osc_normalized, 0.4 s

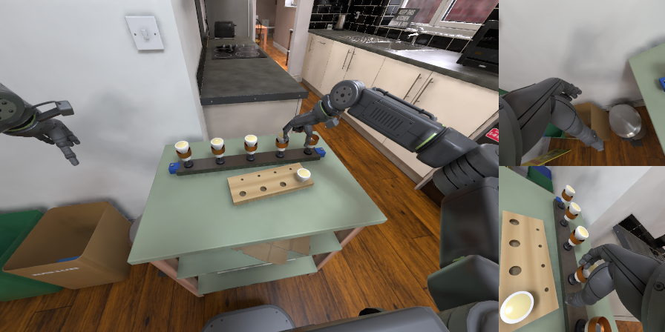R 577 -245 149, 1 0 -100, 64 77 0, 57, tips 13 4 104, 20 74 105, 5 74 105, -8 34 55, -18 33 50. L 527 380 222, 0 0 -100, -88 -48 0, 81, tips 13 10 103, 18 -89 104, 3 -90 105, -11 -90 102, -24 -88 86. Base. Head -9 44. Camera 134 -12 493, 70 -11 -70, -15 -99 0

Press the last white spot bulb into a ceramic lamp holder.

[-0.310, -0.090, -0.258, -0.004, 0.004, -0.003, -0.41, 0.000, 0.000, 0.000, 0.000, 0.000, 0.000, 0.000, 0.000, 0.000, 0.000, 0.000, 0.000, 0.000, 0.000, 0.000, -0.002, -0.002, 0.002, 0.000, 0.000, 0.000, -1.00, 0.000, 0.000, 0.000, 0.000, 0.000, 0.000, 0.000, 0.000, 0.000, 0.000, 0.000, 0.000, 0.000, 0.000, 0.000, 0.000, 0.000, 0.000, 0.000, 0.000]
